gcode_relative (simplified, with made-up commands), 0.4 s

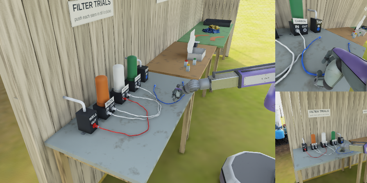R 706 353 30, 35 30 -89, 66 -75 0, 10, tips 18 27 104, 18 68 105, 7 35 86, -9 31 79, -18 32 70. Base. Camera 99 1565 837, 54 -69 -48, -79 -61 -1

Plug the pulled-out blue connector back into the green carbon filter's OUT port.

G91 G1 X8.9 Y-46.7 Z16.2 A0.3 B-0.9 C-19.4 S18.1
M100 (thumb) -1.0 -4.0 0.0
M100 (index) -1.0 4.2 0.1
